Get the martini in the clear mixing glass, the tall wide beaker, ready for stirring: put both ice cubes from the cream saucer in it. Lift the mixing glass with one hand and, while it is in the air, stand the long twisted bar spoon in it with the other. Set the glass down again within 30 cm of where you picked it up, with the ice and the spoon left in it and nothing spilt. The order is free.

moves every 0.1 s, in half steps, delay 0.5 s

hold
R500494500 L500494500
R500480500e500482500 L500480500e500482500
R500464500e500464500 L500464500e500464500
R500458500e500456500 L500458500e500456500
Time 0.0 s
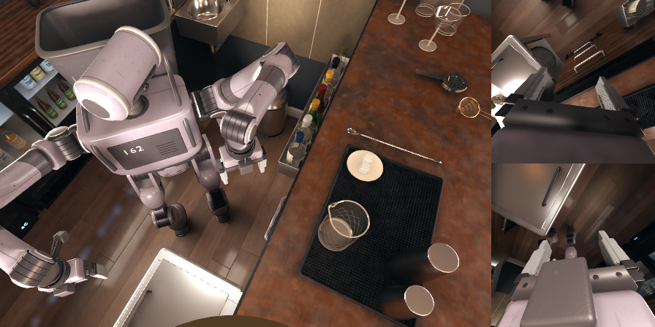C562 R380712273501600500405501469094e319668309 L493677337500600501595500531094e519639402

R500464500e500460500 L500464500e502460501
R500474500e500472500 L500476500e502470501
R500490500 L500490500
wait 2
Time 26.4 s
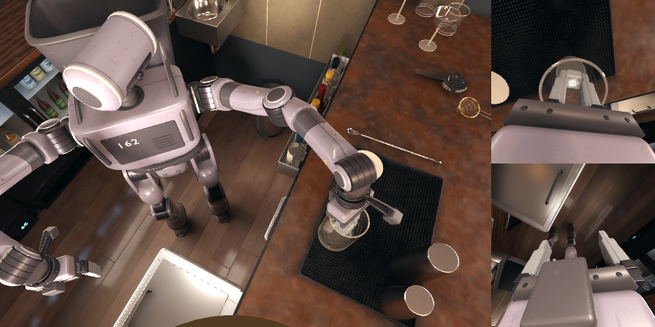C562 R380702273501600500405500469094e319658309 L556679300514597482422500438026e518649371

L500500500500500500510
hold
hold
hold
hold
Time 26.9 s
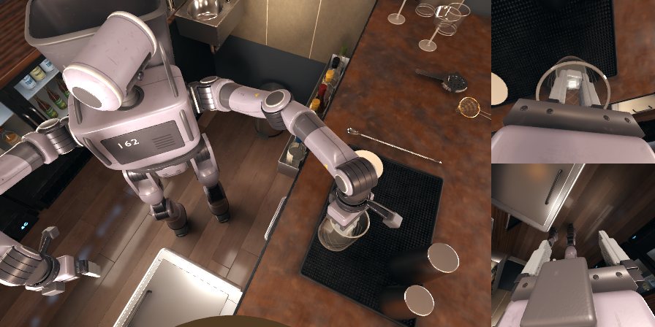C562 R380702273501600500405500469094e319658309 L557680300514598483422500438026e518649370

hold
L500494500498500499500
L499474504495500495500
L498448508490500491500
L496424509485500488500
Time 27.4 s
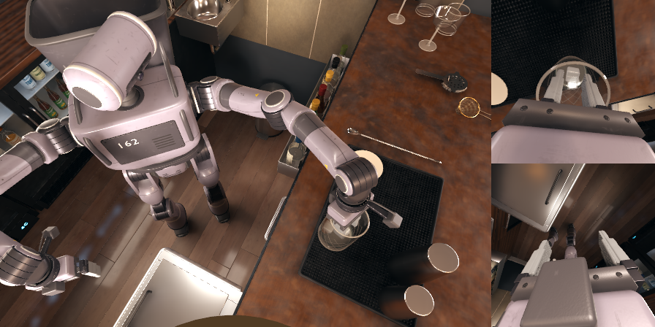C562 R380702273501600500405500469094e319658309 L556680300514598483422500438036e518649370

L497416512483500487500
L509426536485498488500e515466560
L523444564488494491500e529474580
L534464585491490494500
L541478596495490495500
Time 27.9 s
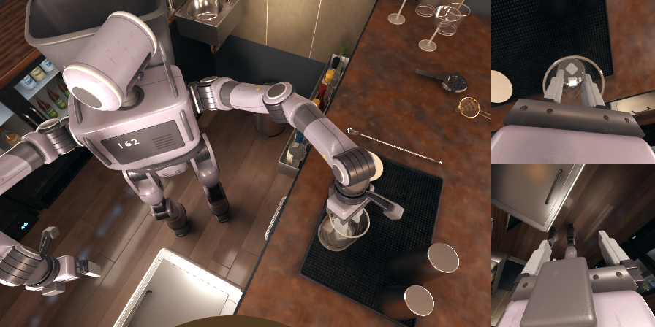C562 R380702273501600500405501469094e319658309 L556667301521594474422500438036e519645375

L543486596497490495500
L545488597497490497500
L547494597499488498500
L549500596501488498500
L554504593502488501500
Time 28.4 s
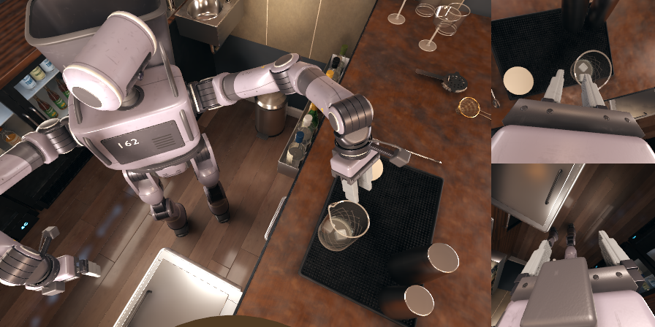C562 R380702273501600500405501469094e319658309 L564655321531590467426501433036e527640397

L555508589503488503500
L558516587505486503500
L561528584509486506500
L563544576510486511500
L558558563509486513500
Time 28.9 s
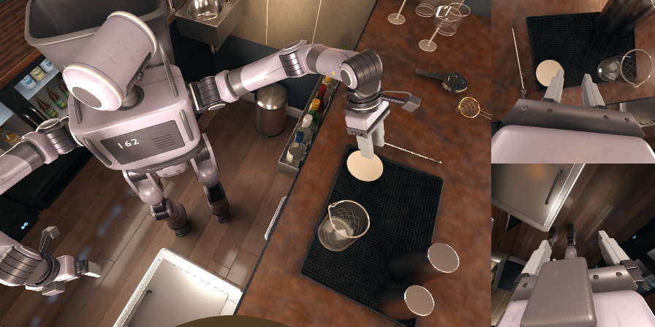C562 R380702273501600500405501469094e319658309 L578655347535589470434501425036e533647415

L555574550511486515500
L550586538510486517500
L543594526510488519500
L539596518510488519500
L532592511510490517500
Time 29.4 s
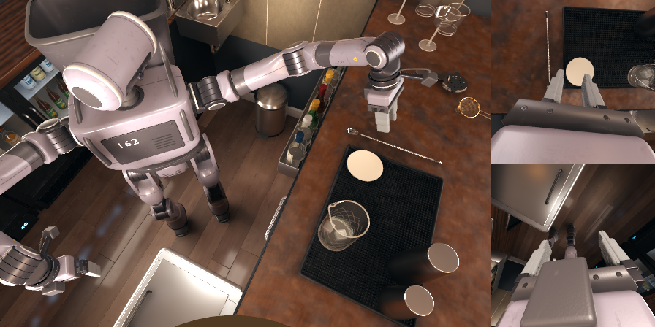C562 R380702273501600500405501469094e319658309 L594666368530594481444501417036e536654421

L527584507507492514500
L517564505504494509500
L507544504
L502522501
L500506500500500500500
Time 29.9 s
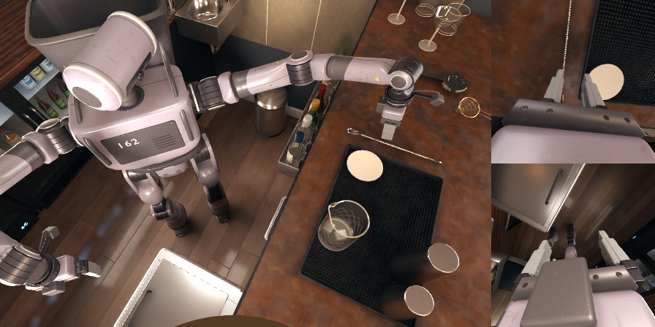C562 R380702273501600500405501469094e319658309 L604692374514599493454500411036e538659415

hold
hold
hold
hold
hold
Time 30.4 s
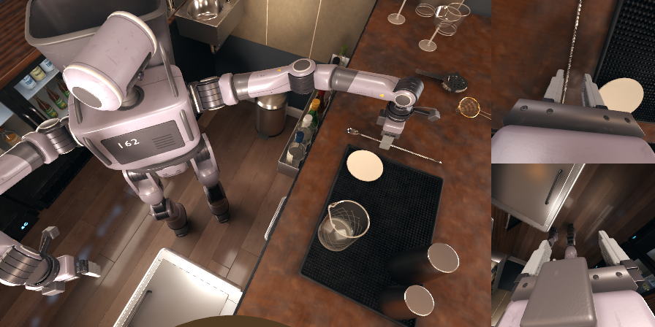C562 R380702273501600500405501469094e319658309 L606700375511599494455500410036e539663412

hold
hold
hold
hold
hold
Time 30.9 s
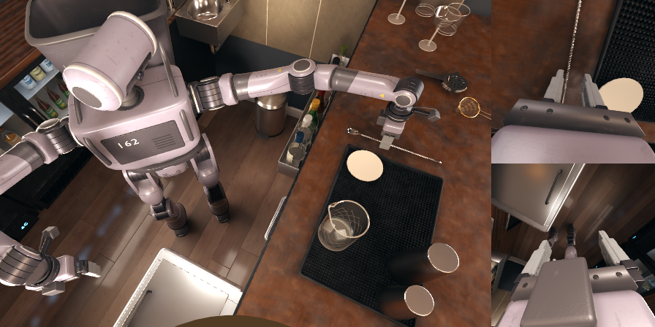C562 R380702273501600500405501469094e319658309 L606700375511599494455500411036e539663412

hold
hold
L497504510500498500494
L494506517
L491506518500498500500
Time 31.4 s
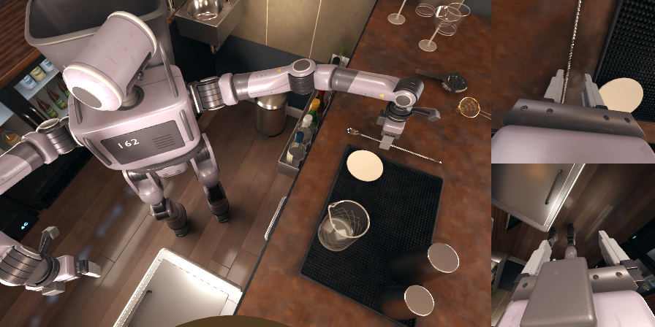C562 R380702273501600500405500469094e319658309 L606700375511599494455500411036e539663412

L492506514
L496504507
hold
hold
hold
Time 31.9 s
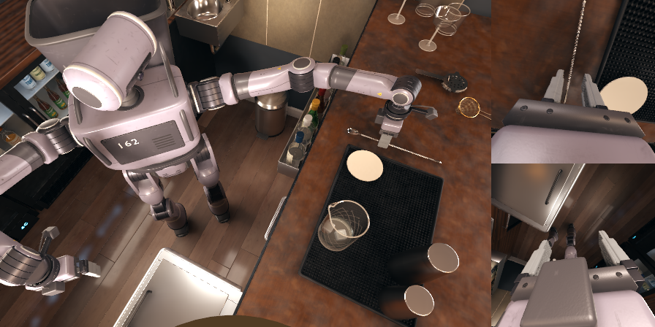C562 R380702273501600500405500469094e319658309 L605701378511599494456500410030e539664417

hold
L500502500
L500506500
L499510502500498500500
L499512502
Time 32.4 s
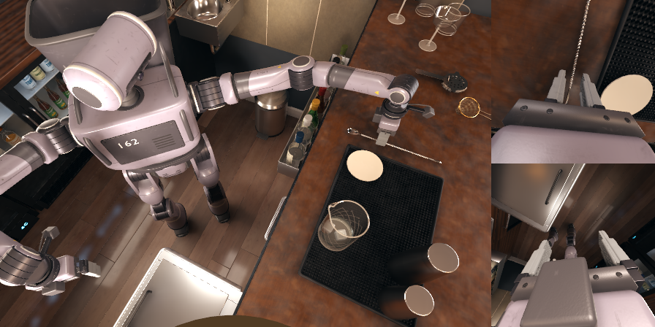C562 R380702273501600500405500469094e319658309 L604702379511599495457500410030e539665419

L500510500
L500510500
L500510500
L500510500
L500510500
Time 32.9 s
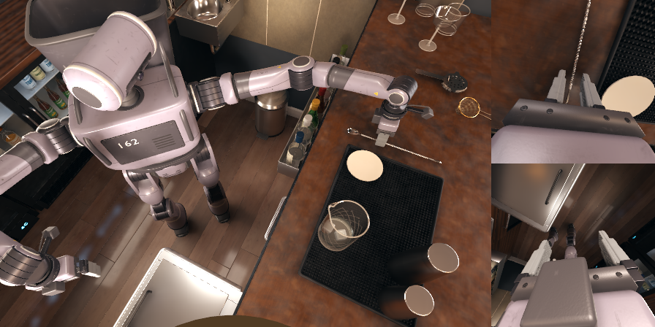C562 R380702273501600500405500469094e319658309 L604704379511599495457500410030e539666420

L500512500
L500500500
hold
hold
hold
